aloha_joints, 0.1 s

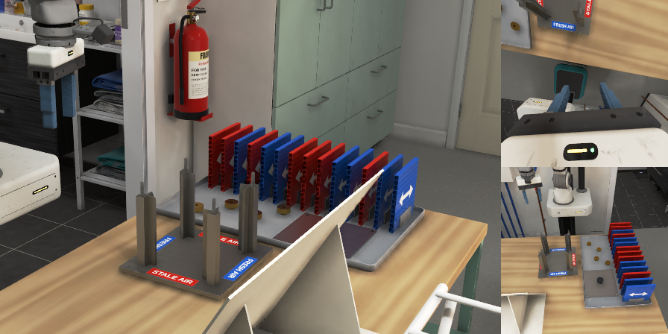R joints 17 5 106 0 70 -32, 467 -129 264, -1 0 -100, 26 -97 0, 58. Torso joints 495. Base. Camera 1337 -1061 643, -45 82 -35, 87 49 3
[0.303, 0.081, 1.845, -0.006, 1.228, -0.565, 0.53, 0.495, 0.000, 0.000, 0.000]

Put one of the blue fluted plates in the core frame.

[0.149, 0.098, 1.853, -0.002, 1.210, -0.613, 0.21, 0.495, 0.000, 0.000, 0.000]
